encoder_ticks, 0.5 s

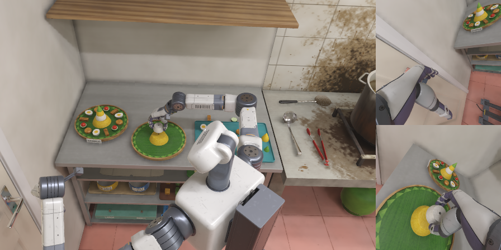R joints 90 55 -94 95 78 -50 19, 628 -247 108, 0 0 -100, 91 42 0, 51, tips 16 13 124, 24 79 126, 7 80 125, -10 42 59, -22 41 53. L joints 42 68 -10 117 68 -96 29, 492 386 245, 0 0 -100, -100 0 0, 96, tips 15 12 123, 21 -106 124, 4 -106 125, -13 -107 122, -28 -104 102. Torso joints 628. Base. Camera -299 550 1268, 49 -54 -68, -72 -70 4
3071,2675,976,3124,2940,1476,2265,51,16,13,124,24,79,126,7,80,125,-10,42,59,-22,41,53,2530,2818,1934,3379,2824,951,2376,96,15,12,123,21,-106,124,4,-106,125,-13,-107,122,-28,-104,102,628,0,0,2048

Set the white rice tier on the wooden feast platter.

3026,2669,968,3114,2904,1519,2276,37,16,19,124,24,77,126,7,77,125,-10,42,59,-21,40,54,2529,2818,1935,3379,2825,952,2376,96,15,12,123,21,-106,124,4,-106,125,-13,-107,122,-28,-104,102,628,0,0,2048
